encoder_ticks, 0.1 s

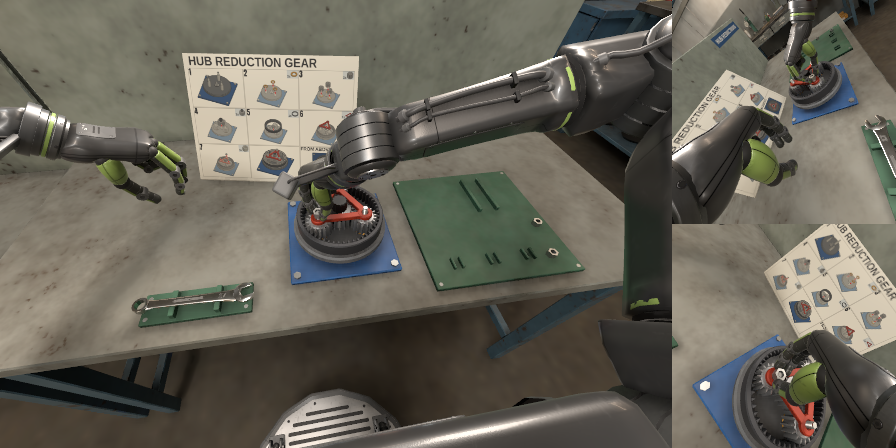R joints 114 31 -112 119 67 -57 74, 450 -35 108, -1 0 -100, 91 41 -1, 10, tips 15 34 124, 24 60 125, 6 58 124, -10 42 56, -22 42 51. L joints 60 54 -34 98 103 -82 -33, 479 222 170, 6 -17 -98, -34 93 -18, 26, tips 15 -26 124, 23 -67 126, 6 -67 125, -10 -40 66, -21 -39 59. Torso joints 355. Base. Head -9 50. Camera 99 -12 489, 63 -10 -77, -16 -99 0
3340,2399,773,3400,2808,1400,2888,10,15,34,124,24,60,125,6,58,124,-10,42,56,-22,42,51,2727,2664,1656,3161,3215,1112,1671,26,15,-26,124,23,-67,126,6,-67,125,-10,-40,66,-21,-39,59,355,0,0,2048,1946,2618

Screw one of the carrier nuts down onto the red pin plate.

3332,2300,799,3380,2807,1180,3204,0,19,44,121,23,54,123,6,57,123,-11,42,57,-21,42,51,2728,2663,1656,3160,3216,1111,1671,26,15,-27,124,23,-67,126,6,-68,125,-10,-40,65,-21,-39,59,354,0,0,2048,1946,2618
